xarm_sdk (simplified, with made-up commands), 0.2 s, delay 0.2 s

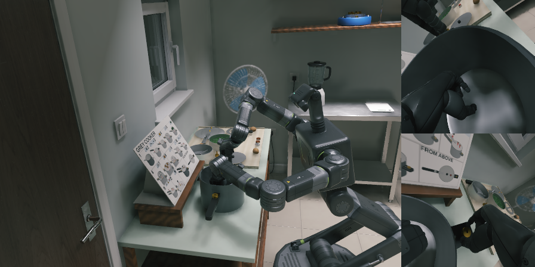R 502 -73 134, 0 0 -100, 49 -87 0, 15, tips 14 25 125, 15 66 125, 7 44 63, -9 42 56, -22 41 51. L 540 54 23, 0 15 -99, -6 99 15, 19, tips 15 -23 125, 15 -71 126, 6 -43 75, -10 -40 66, -22 -39 60. Base. Camera 604 1409 911, 1 -93 -38, -100 2 -7
right.set_servo_cartesian([501.8, -73.3, 133.8, -179.9, 0.1, 29.4])
right.set_gripper_position(130)
right.move_thumb(14.5, 25.2, 124.5)
right.move_index(15.2, 66.3, 124.8)
right.move_middle(6.6, 43.6, 62.9)
right.move_ring(-9.0, 41.9, 56.4)
right.move_little(-21.9, 40.8, 51.0)
left.set_servo_cartesian([540.3, 54.1, 22.5, 171.4, 0.5, -176.5])
left.set_gripper_position(166)
left.move_thumb(15.0, -23.1, 124.6)
left.move_index(15.1, -70.6, 125.7)
left.move_middle(5.9, -43.2, 74.5)
left.move_ring(-10.0, -40.3, 66.0)
left.move_little(-21.6, -39.0, 59.7)
base.move(0.0, 0.0, 0.0)

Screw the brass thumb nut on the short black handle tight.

right.set_servo_cartesian([501.4, -73.5, 132.6, -179.8, -0.1, 79.9])
right.set_gripper_position(157)
right.move_thumb(14.5, 23.2, 124.0)
right.move_index(15.2, 68.1, 124.7)
right.move_middle(6.6, 43.5, 68.1)
right.move_ring(-10.0, 41.4, 58.9)
right.move_little(-20.8, 40.3, 54.1)
left.set_servo_cartesian([539.3, 59.8, 2.7, 168.9, 0.1, -176.4])
left.set_gripper_position(217)
left.move_thumb(15.2, -22.9, 124.8)
left.move_index(13.8, -81.8, 127.4)
left.move_middle(5.8, -43.3, 74.7)
left.move_ring(-10.3, -40.3, 66.7)
left.move_little(-21.3, -39.7, 59.3)
base.move(0.0, -0.1, 0.0)
